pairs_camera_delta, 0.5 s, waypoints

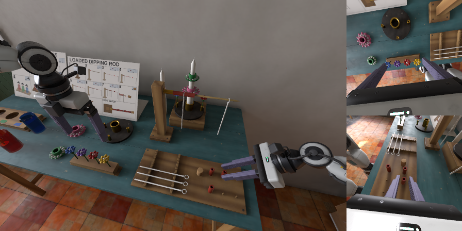R 196 209 530, -69 41 60, 23 -66 71, 32. L -303 62 494, 0 73 68, 98 15 -16, 128. Base. Camera 553, 0 -73 -68

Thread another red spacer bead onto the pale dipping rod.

R: position x=-1 y=+7 z=+7 rotation rx=+0.1 ry=+0.1 rz=+0.0 grip=-32 | L: position x=+0 y=+0 z=+0 | base forward=+0 left=+0 turn_left=+0.0
